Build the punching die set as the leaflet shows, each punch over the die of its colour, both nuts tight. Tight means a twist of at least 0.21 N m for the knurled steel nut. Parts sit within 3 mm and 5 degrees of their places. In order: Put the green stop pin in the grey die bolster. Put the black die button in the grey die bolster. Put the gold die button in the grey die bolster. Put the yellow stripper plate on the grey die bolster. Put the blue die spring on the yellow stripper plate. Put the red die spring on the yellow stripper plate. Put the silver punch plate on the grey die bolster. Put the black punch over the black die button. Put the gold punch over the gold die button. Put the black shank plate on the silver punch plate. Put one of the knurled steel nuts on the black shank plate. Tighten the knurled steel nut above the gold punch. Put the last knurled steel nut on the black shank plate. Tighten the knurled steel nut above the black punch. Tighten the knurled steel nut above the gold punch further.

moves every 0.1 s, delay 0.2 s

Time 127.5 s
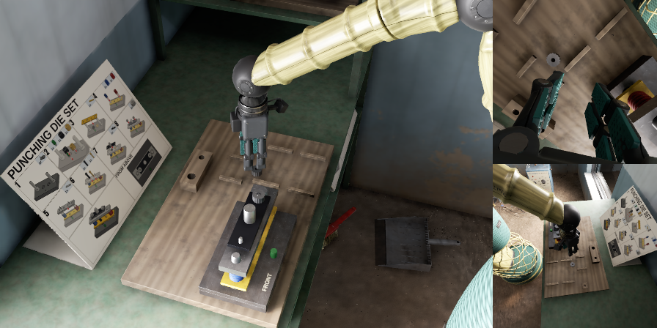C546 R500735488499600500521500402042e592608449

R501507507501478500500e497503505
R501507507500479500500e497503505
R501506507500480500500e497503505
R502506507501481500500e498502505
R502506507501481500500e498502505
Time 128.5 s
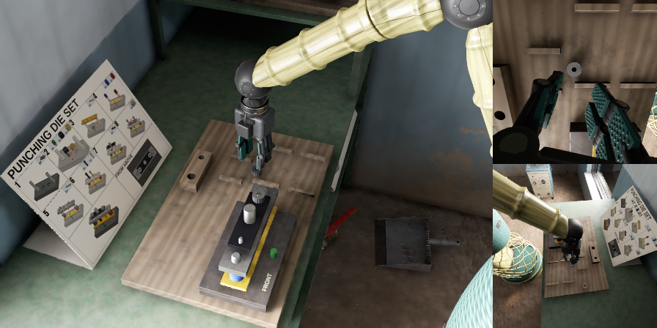C546 R501743496500600500584500445042e589612455

R501504504500487500500e499502504
R501504504501488500500e499502503
R501504504501489500500e499501503
R501503503500489500500e498501503
R501503503500490500500
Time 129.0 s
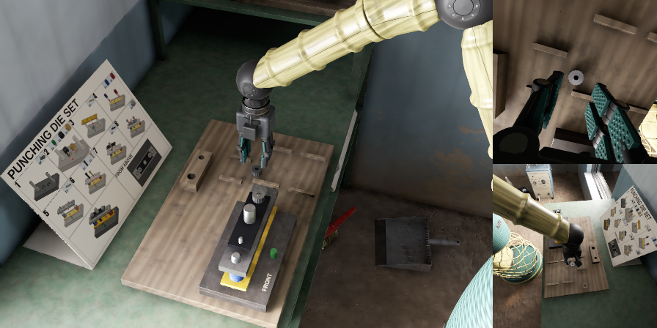C546 R502746499500600500595500469042e588613457

R501503503500492500500e499502502
R501503502500493500500
R500502501500494500500e499501500
R501501502500495500500
R501501501500496500500
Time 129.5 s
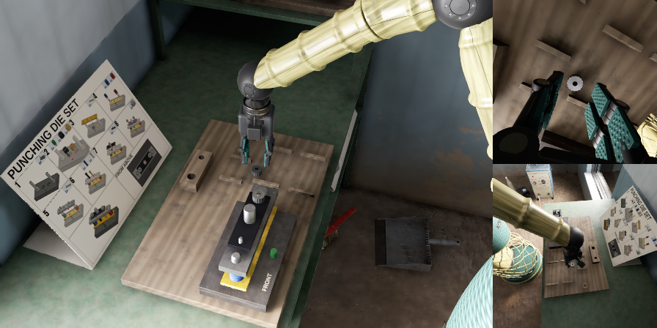C546 R503747500500600500599500486042e587614459

R500501501500497500500
Re497500497
R500500500500499500500
hold
hold
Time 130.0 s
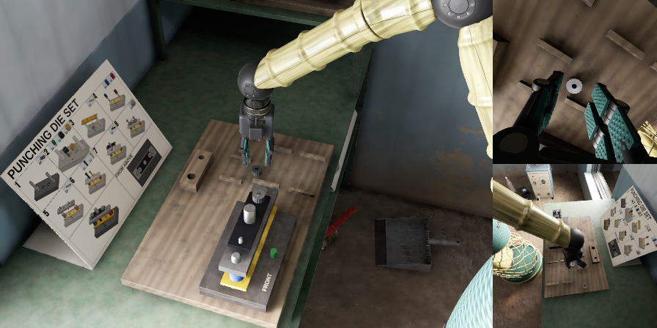C546 R503748501500600500600500493042e587614459

hold
hold
hold
R500512499
R499525498
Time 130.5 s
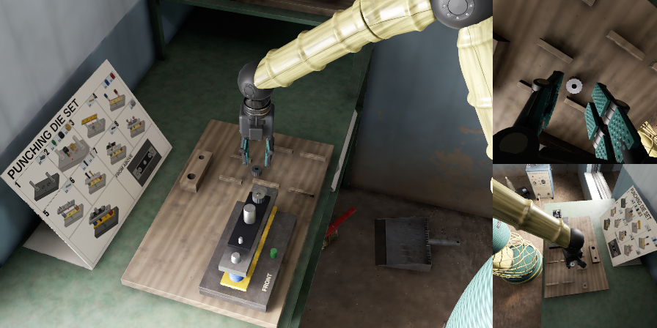C546 R503748501500600500600500493042e587614459

R499528498
R500521499501500500500
R500510499
R500502499
hold
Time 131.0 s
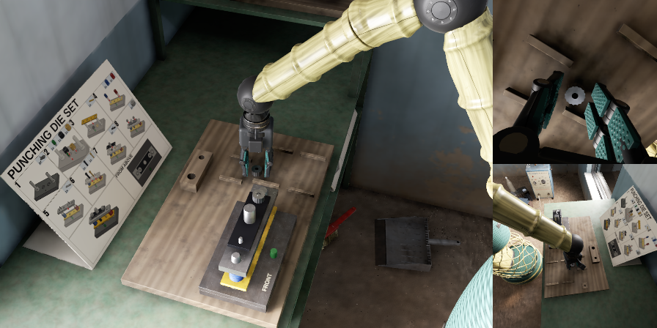C546 R503759501501600500600499494042e582618462

R500500500500500500471
hold
hold
hold
R500497500
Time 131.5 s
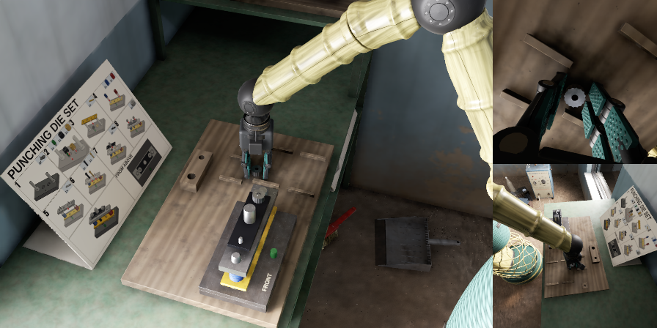C546 R503759501500600501600500494025e581618462

R500486500
R500472500
R500457499e520485488
R500449497e523483485
R499447491500497500500e524483484
